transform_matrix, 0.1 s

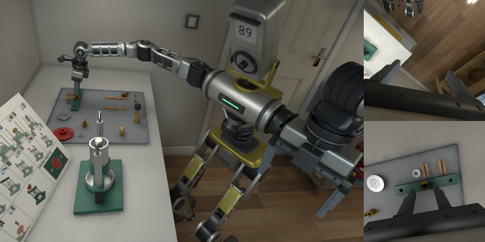R 375 -699 75, 14 -9 -99, -54 -84 0, 42. L 415 342 409, 0 0 -100, 0 100 0, 110. Base. Camera 813 385 739, -62 -53 -57, -72 67 17
right matrix: 0.833 -0.535 0.142 0.375 -0.528 -0.845 -0.091 -0.699 0.168 0.001 -0.986 0.075; gripper: 0.042
left matrix: -1.000 -0.002 0.000 0.415 -0.002 1.000 0.000 0.342 0.000 0.000 -1.000 0.409; gripper: 0.110
base: 0.000 0.000 0.000

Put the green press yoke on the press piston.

right matrix: 0.833 -0.535 0.142 0.375 -0.528 -0.845 -0.091 -0.699 0.168 0.001 -0.986 0.065
left matrix: -1.000 -0.001 0.001 0.415 -0.001 1.000 0.000 0.342 -0.001 0.000 -1.000 0.399
